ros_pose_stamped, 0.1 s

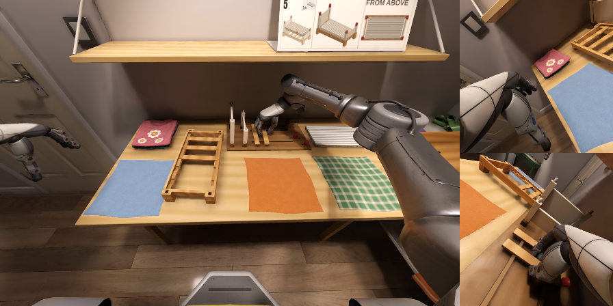R 753 -174 811, 0 0 -100, -2 100 0, 17, tips 16 34 134, 25 67 135, 6 67 135, -11 67 131. L 432 496 960, 0 0 -100, -100 0 0, 104, tips 9 10 133, 25 -112 135, 6 -113 135, -11 -113 131. Base. Head 0 45. Camera 136 2 1285, 70 0 -71, 0 -100 0
right_pose: {position: {x: 0.7533, y: -0.1737, z: 0.8111}, orientation: {x: -0.010, y: 1.000, z: 0.002, w: 0.000}}
right_gripper: {position: 0.0171}
right_thumb: {thumb_x: 0.0158, thumb_y: 0.0341, thumb_z: 0.1341}
right_index: {index_x: 0.0250, index_y: 0.0673, index_z: 0.1354}
right_middle: {middle_x: 0.0063, middle_y: 0.0674, middle_z: 0.1351}
right_ring: {ring_x: -0.0114, ring_y: 0.0668, ring_z: 0.1311}
left_pose: {position: {x: 0.4317, y: 0.4957, z: 0.9599}, orientation: {x: 0.707, y: -0.707, z: 0.000, w: 0.001}}
left_gripper: {position: 0.1037}
left_thumb: {thumb_x: 0.0088, thumb_y: 0.0099, thumb_z: 0.1331}
left_index: {index_x: 0.0249, index_y: -0.1125, index_z: 0.1348}
left_middle: {middle_x: 0.0064, middle_y: -0.1126, middle_z: 0.1353}
left_ring: {ring_x: -0.0114, ring_y: -0.1133, ring_z: 0.1313}
base: {forward: 0.0000, left: 0.0000, turn_left: 0.000}
head: {pan: 0.001, tilt: 0.786}

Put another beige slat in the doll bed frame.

right_pose: {position: {x: 0.7517, y: -0.1747, z: 0.8187}, orientation: {x: -0.010, y: 1.000, z: 0.002, w: 0.000}}
right_gripper: {position: 0.0021}
right_thumb: {thumb_x: 0.0168, thumb_y: 0.0517, thumb_z: 0.1284}
right_index: {index_x: 0.0232, index_y: 0.0572, index_z: 0.1325}
right_middle: {middle_x: 0.0060, middle_y: 0.0634, middle_z: 0.1339}
right_ring: {ring_x: -0.0113, ring_y: 0.0643, ring_z: 0.1303}
left_pose: {position: {x: 0.4318, y: 0.4959, z: 0.9596}, orientation: {x: 0.707, y: -0.707, z: 0.000, w: 0.001}}
